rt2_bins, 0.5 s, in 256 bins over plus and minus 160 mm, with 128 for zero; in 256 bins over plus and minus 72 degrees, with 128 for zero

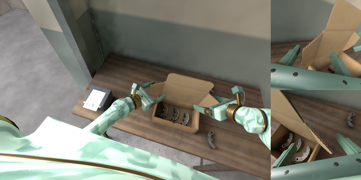R 456 -203 146, 55 44 -71, 63 -78 1, 110. L 451 30 150, 79 -59 -17, -60 -80 0, 82. Base. Head 19 57. Camera 90 22 684, 51 18 -84, 32 -95 0

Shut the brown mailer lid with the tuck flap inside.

0 132 136 131 138 117 143 0 138 121 131 129 125 116 66 128 128 128 128 128
